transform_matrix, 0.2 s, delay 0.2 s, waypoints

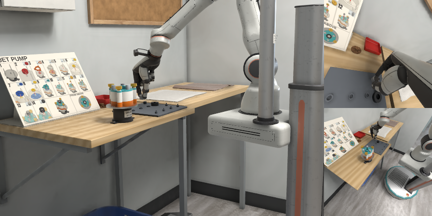R 606 148 915, 4 -1 -100, 97 -23 4, 9, tips 21 45 177, 22 87 179, 9 64 89, -14 61 79, -31 59 72. Base. Camera -777 1357 1174, 71 -68 -18, -70 -72 -2
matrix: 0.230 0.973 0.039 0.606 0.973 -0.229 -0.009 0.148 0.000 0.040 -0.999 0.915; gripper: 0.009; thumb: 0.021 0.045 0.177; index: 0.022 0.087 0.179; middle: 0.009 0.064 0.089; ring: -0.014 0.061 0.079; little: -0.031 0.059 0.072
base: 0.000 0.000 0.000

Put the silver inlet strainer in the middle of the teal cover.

matrix: -0.008 0.999 0.038 0.562 1.000 0.008 0.000 0.219 0.000 0.038 -0.999 0.965; gripper: 0.000; thumb: 0.022 0.054 0.175; index: 0.023 0.078 0.176; ring: -0.015 0.062 0.079
base: 0.000 0.000 -0.001
